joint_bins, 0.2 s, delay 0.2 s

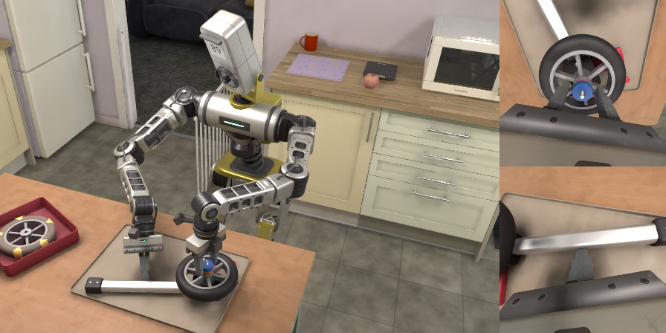R joints 69 18 -73 69 -124 55 19, 639 -24 24, 53 34 -78, 54 -84 0, 0. L joints 91 19 -84 53 -93 96 -70, 588 154 111, 0 -1 -100, -97 24 0, 48. Torso joints 399. Base. Camera 1440 645 1118, -76 -33 -56, -42 91 4

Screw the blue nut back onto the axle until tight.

129 133 129 137 127 132 132 0 132 127 129 128 130 132 124 111 128 128 128 128
